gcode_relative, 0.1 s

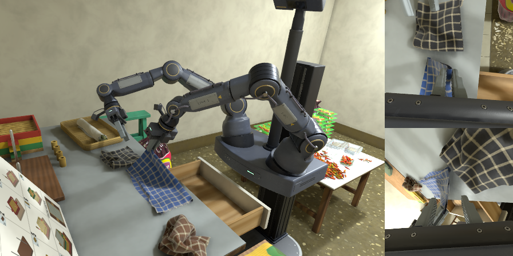R 585 -302 894, -5 76 -65, -55 -56 -62, 45. L 526 -178 882, 24 -42 -88, -97 -1 -26, 10. Base. Camera 997 675 1390, -57 -72 -39, -80 59 7

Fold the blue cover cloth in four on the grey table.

T1 G91 G1 X-1.9 Y6.0 Z-4.1 A0.3 B1.5 C0.0 S39.8
T2 G91 G1 X0.0 Y0.0 Z0.0 A0.0 B0.0 C0.0 S6.1
